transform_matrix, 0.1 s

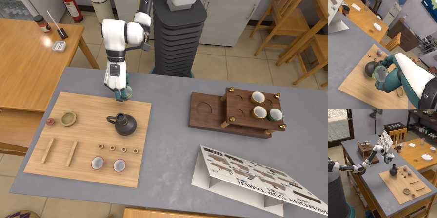R 616 -437 248, 0 0 -100, 94 -34 0, 42, tips 14 16 124, 24 74 126, 6 73 125, -10 43 56, -22 42 51. Base. Camera 956 -377 791, -39 12 -91, 25 97 3
matrix: 0.341 0.940 0.004 0.616 0.940 -0.341 -0.002 -0.437 0.000 0.004 -1.000 0.248; gripper: 0.042; thumb: 0.014 0.016 0.124; index: 0.024 0.074 0.126; middle: 0.006 0.073 0.125; ring: -0.010 0.043 0.056; little: -0.022 0.042 0.051
base: 0.000 0.000 0.000

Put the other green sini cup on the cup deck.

matrix: 0.341 0.940 0.003 0.615 0.940 -0.341 -0.001 -0.438 0.000 0.003 -1.000 0.248; gripper: 0.027; thumb: 0.015 0.031 0.121; index: 0.023 0.067 0.124; middle: 0.006 0.066 0.123; ring: -0.010 0.042 0.056; little: -0.021 0.041 0.051
base: 0.003 -0.006 0.040
